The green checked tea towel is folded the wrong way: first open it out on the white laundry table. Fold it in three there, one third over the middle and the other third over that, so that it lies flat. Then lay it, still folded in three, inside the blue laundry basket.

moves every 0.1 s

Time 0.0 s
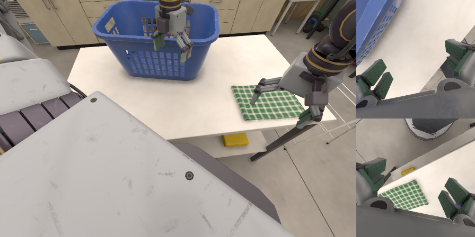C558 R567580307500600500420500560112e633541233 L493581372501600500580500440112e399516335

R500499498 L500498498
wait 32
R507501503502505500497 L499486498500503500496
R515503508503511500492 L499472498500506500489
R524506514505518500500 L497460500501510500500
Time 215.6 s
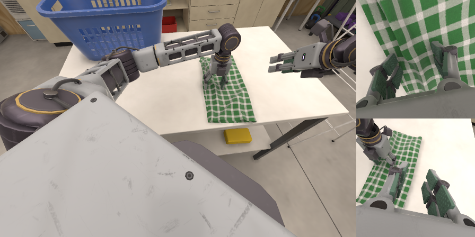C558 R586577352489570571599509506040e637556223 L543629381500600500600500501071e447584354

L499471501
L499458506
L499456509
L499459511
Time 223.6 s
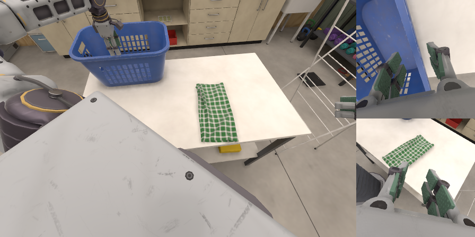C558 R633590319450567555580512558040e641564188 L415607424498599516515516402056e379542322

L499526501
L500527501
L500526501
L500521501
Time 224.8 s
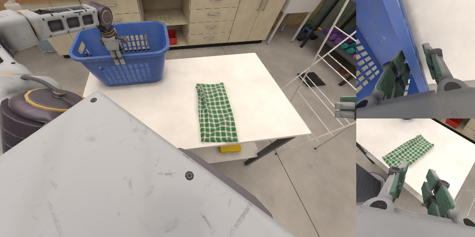C558 R633590318450567555580512558040e641564188 L415624426498599515515516402030e381545325

hold
hold
hold
L500498498500500500496
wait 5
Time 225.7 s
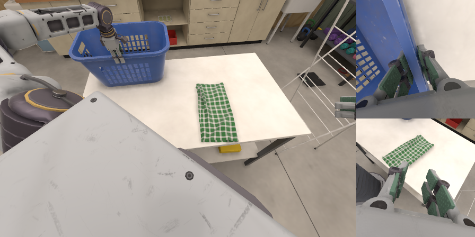C558 R633590318450567555580512558040e641564188 L415624426498599516515516402021e380545325

L508498493500501500500
L516498488500502500500
L524498483499504499500
L528498480499506499500
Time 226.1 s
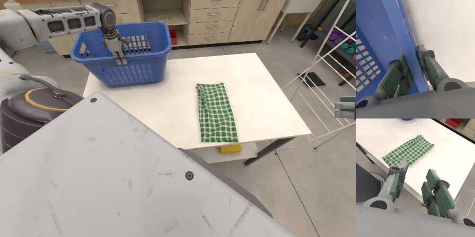C558 R633590318450567555580512558040e641564188 L420624423497599516515517403021e380544323

L531497479499507499500
L531497479499507500500
L530497480499508499500
L529497480499508499500
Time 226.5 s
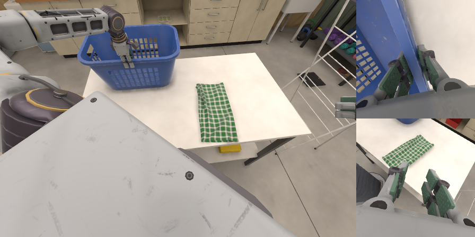C558 R633590318450567555580512558040e641564188 L432624416498599517510517402021e379543323

L529497480499507499500
L529497480500507499500
L529497480500507500500
L530497479499507500500
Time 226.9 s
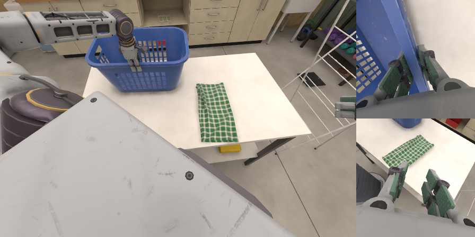C558 R633590318450567555580512558040e641564188 L443624408500598517504517402021e380543323

R501499498 L529497480499507500500
L528497480500508499500
L528497481500508499500
L526497482499507499500
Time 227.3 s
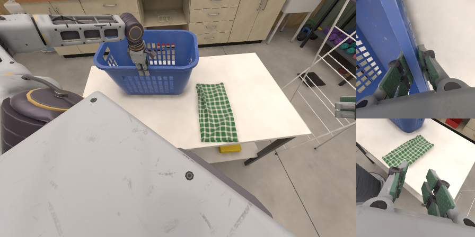C558 R633590318450567555580512558040e641564188 L455624401500598517498517402021e381545325

L521497485
L516497488500504500500
L509497492500504500500
hold
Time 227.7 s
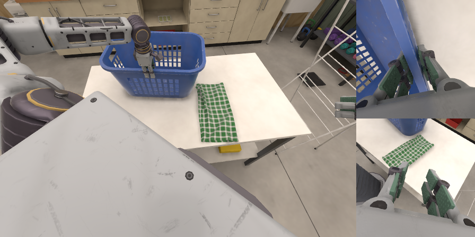C558 R633590318450567555580512558040e641564188 L462624397501598517495517402021e382547327

hold
hold
L505497500500503500500
L510497501500504500500
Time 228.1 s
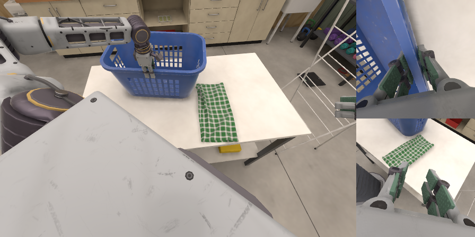C558 R633590318450567555580512558040e641564188 L462624397502598517494517402021e382547327

L513497502
L512498501500504501500
L508497500
hold
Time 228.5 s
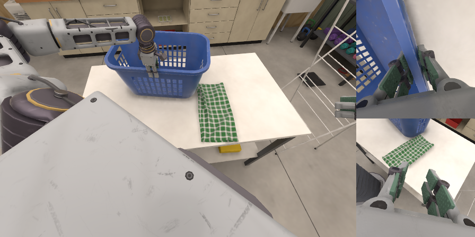C558 R633590319450567555580512558040e641564188 L466624398502598517492517402021e384550330

hold
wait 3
L499497498
hold
hold
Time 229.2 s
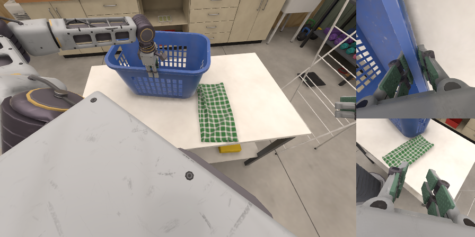C558 R633590318450567555580512558040e640564188 L466624398502598517491517402021e384550329

L500497498
hold
L500497498500501500526
hold
hold
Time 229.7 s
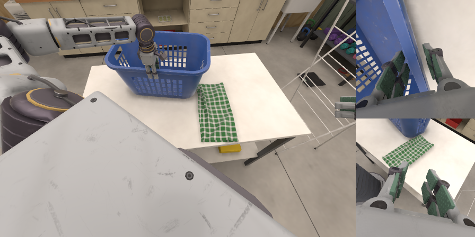C558 R633590318450567555580512558040e640564188 L466624398502598517490517402041e384550329

hold
L500496499500500501504
L499485497
L499473494500500500504
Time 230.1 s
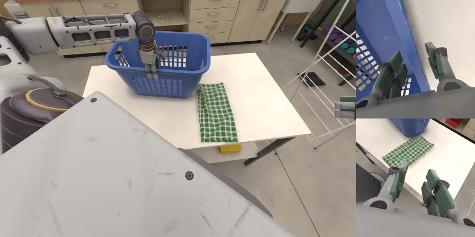C558 R633590318450567555580512558040e640564188 L466620397501598517490517402053e384549329

L500461491
L504457488500500500505
L518464481499499500500
L533477474498499500504
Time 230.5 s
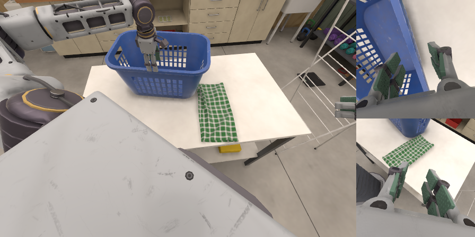C558 R633590319450567555580512558040e641564188 L469606393502599517491517402060e383547328

L545489470498499500500
L549496469498498501504
L550498468497498501500e534526530
L549498467497498500504
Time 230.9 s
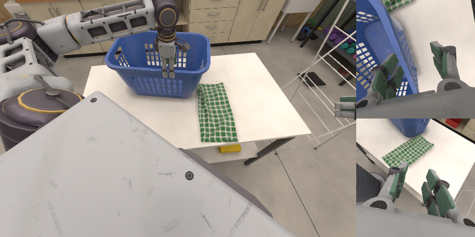C558 R633590319450567555580512558040e640564188 L491604379501599513493513401071e393557339

L548500468498498500500
L548504467498498500503
L547508468498498500500
L545513469
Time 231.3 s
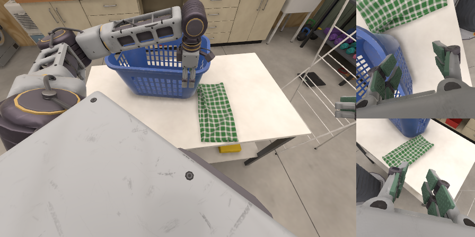C558 R633590318450567555580512558040e640564188 L509606368500599511496511401076e411566349

L543520471498499500500
L541525471498498499503e542520510
L538530473
L535533475499499499500
